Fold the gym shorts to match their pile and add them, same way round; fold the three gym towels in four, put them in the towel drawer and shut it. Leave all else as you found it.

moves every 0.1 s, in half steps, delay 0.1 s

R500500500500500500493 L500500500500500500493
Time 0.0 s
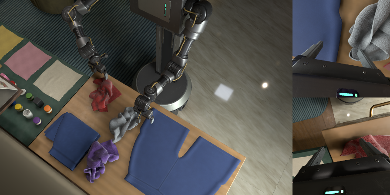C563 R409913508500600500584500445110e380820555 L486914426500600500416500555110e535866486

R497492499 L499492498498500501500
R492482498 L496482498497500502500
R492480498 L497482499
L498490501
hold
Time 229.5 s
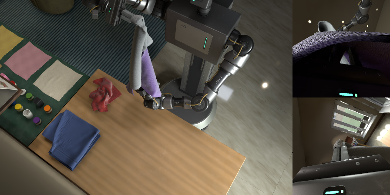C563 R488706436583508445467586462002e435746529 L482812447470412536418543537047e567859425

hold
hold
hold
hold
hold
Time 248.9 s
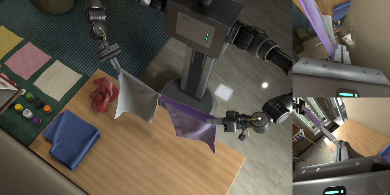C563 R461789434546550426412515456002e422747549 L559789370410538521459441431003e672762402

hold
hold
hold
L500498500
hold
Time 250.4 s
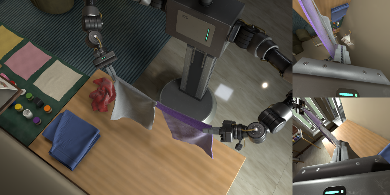C563 R455795424545550426411515456002e422750540 L554795358410538521459440431003e663763396

R480518470 L485518464
R479520469 L487520463
R479518469 L488518465
R482516471e505504469 L489516467
R483514475 L491514470
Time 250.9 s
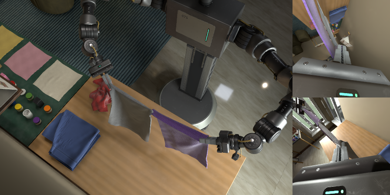C563 R449800416545550426412515456002e422753531 L550800349410538521459440431003e654765392

R487510482 L493510476
R490508487 L495508484
R494504494 L498504492
hold
hold
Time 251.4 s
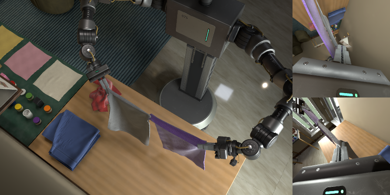C563 R447802412545550426411515456002e423754528 L549802345410538521459440431003e650766390

hold
hold
hold
hold
hold
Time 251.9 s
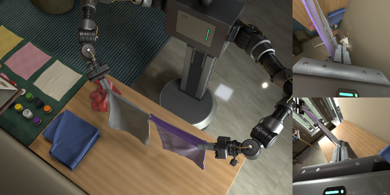C563 R447802412545550426411515456002e423754528 L549802345410538521459440431003e650766390

hold
hold
hold
hold
hold
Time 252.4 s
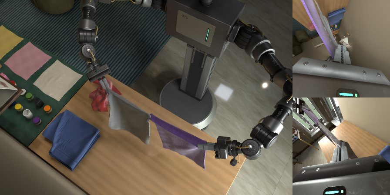C563 R447802412545550426411515456002e423754528 L549802345410538521459440431003e650766390

hold
hold
hold
hold
hold
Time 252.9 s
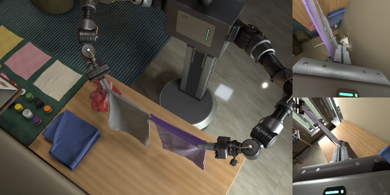C563 R447802412545550426411515456002e423754528 L549802345410538521459440431003e650766390

hold
hold
hold
hold
hold
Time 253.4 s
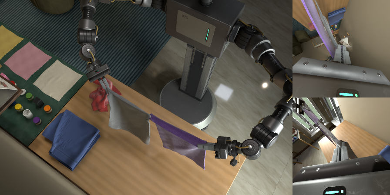C563 R447802412545550426411515456002e423754528 L549802345410538521459440431003e650766390

hold
hold
hold
hold
hold
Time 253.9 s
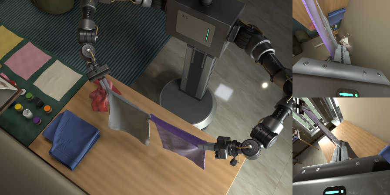C563 R447802412545550426411515456002e423754528 L549802345410538521459440431003e650766390

hold
hold
hold
hold
hold
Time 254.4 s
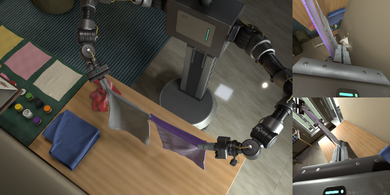C563 R447802412545550426411515456002e423754528 L549802345410538521459440431003e650766390

hold
hold
hold
hold
hold
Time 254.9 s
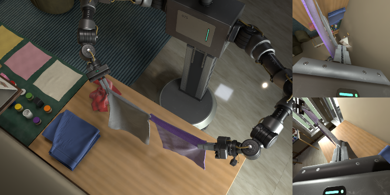C563 R447802412545550426411515456002e423754528 L549802345410538521459440431003e650766390

hold
hold
hold
hold
hold
hold
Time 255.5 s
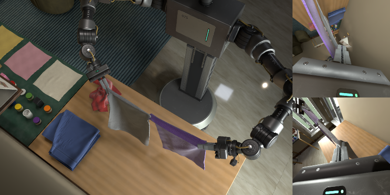C563 R447802412545550426411515456002e423754528 L549802345410538521459440431003e650766390

hold
R503508501 L504508500
R506520499 L508520498
R510532497 L513534494
R512542493502500499500 L515542493502500499500
R513552494 L515552493
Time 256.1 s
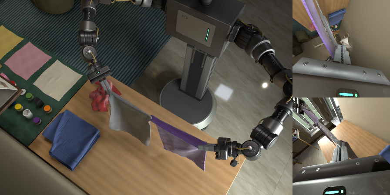C563 R449808411545550426412515456002e422757526 L551808345410538521459441431003e651769390

R511556498502500499500 L512556497502500499500
R508558505 L511558503502498499500
R505560509502498499500e492538495 L510560508502498496500
R508558514504498500500e493536500 L510558513504498495500
R509556518504500500500 L511556519504500495500
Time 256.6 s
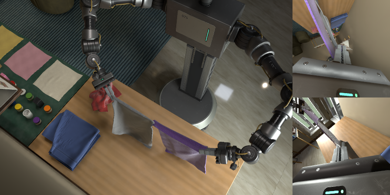C563 R452822412546551428412517455002e421766524 L553822345410539521459443429003e651776389

R512552523506500499500 L515552521506498494500
R518550529506500499500 L518550526505498492500
R521546534506500499500 L522544533505498492500
R523542538506500499500 L525542537506498491500
R525540541505498497500 L528540542506498491500
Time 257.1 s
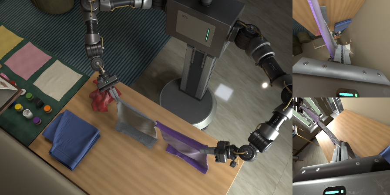C563 R456835418547555431412520456002e419771526 L557835352412543521457448426003e656779391

R526540543505498497500 L528540542508498493500
R526540543506500499500e491528527 L529540543508496493500
R526538543506500499500 L529540543506496491500
R525540541506500499500 L528540542506498491500
R525542541508498498500 L527540540506498491500
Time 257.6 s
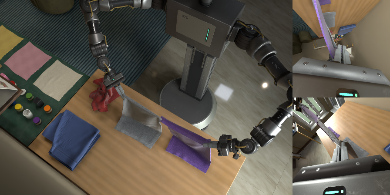C563 R464847430548558434413524457002e418777531 L565846363415548521456456422003e663781394

R524542539508498498500 L526544538506498491500
R523542538508500498500 L525544537506496491500e523520514
R523542538506500499500 L525542537508496493500e525526515
R524542539506500499500 L526542538506496491500e522518513
R524542539506500499500e498530513 L526542538506496491500
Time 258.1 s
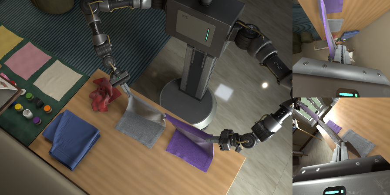C563 R469857439550561438414528458002e417782534 L571857372417552521456463418003e669785398

R523542538509500499500e498530513 L525540537506496491500
R521540534508500498500 L524540535508496493500
R518534529506500499500 L520536530506498494500
R515526524504500500500 L516526523504498495500
R511520519 L512518516502498496500
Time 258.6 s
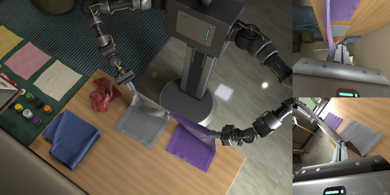C563 R475867448550564442414531460002e417789536 L576867381420556522456470415003e673788400

R506510510502500499500 L506510510
hold
L500500500502500499500
hold
hold
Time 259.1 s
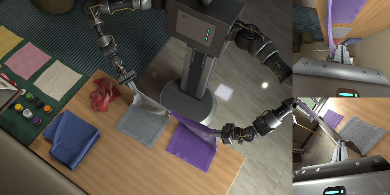C563 R476869449550564443414532460002e417789536 L577869383420557522457472415003e673788400

hold
hold
hold
hold
hold
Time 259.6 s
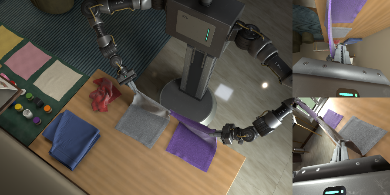C563 R476869449550564443414532460002e417789536 L577869383420557522457472415003e673788400

hold
hold
hold
hold
hold
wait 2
